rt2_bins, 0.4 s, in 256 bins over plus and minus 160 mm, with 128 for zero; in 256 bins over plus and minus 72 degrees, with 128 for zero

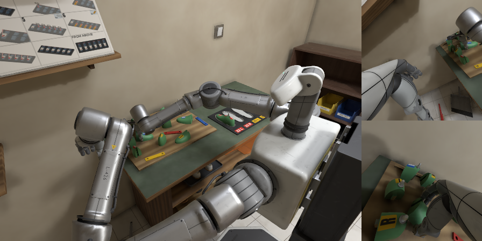R 768 108 35, 0 0 -100, 86 -51 0, 58, tips 13 14 134, 26 88 135, 7 88 136, -11 44 71. L 520 430 249, 0 0 -100, -100 0 0, 104, tips 9 10 133, 25 -112 135, 7 -113 135, -11 -113 131. Base. Camera -76 597 761, 60 -58 -56, -70 -71 -3

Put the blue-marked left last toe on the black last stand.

0 128 128 128 128 128 128 167 129 142 126 127 121 128 128 121 127 128 128 127 128 128 128 128 128 128 0 128 128 128 128 128 128 128 128 128 128 128 128 128 128 128
